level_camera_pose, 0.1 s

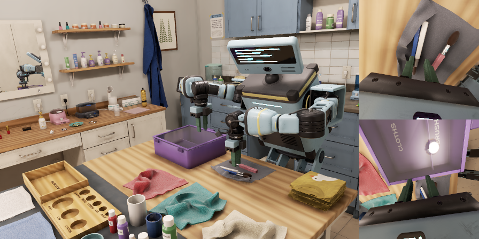R 84 440 1363, 0 100 1, 77 -1 64, 33. L 222 564 1197, 0 100 0, 66 0 75, 26. Base. Camera 619, -2 27 96, 100 7 0
R521610591500600501577499564033 L555641549500600500566500575026 B500500500

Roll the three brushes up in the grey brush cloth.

L555642550
